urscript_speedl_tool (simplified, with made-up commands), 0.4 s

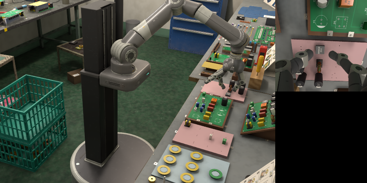R 539 807 1517, -2 100 -2, -91 0 42, 37, tips 0 -31 176, 30 125 157, 0 29 178, -30 122 159. Base. Camera 881, 2 49 87, 100 -3 0

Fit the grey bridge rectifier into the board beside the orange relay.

speedl(in_tool([-0.015, -0.003, 0.034, -0.01, -0.04, 0.00]), a=5)
rq_move(193)
set_thumb([0.000, 0.000, 0.000])
set_index([0.000, 0.000, 0.000])
set_middle([0.000, 0.000, 0.000])
set_ring([0.000, 0.000, 0.000])
set_base([0.000, 0.000, 0.000])
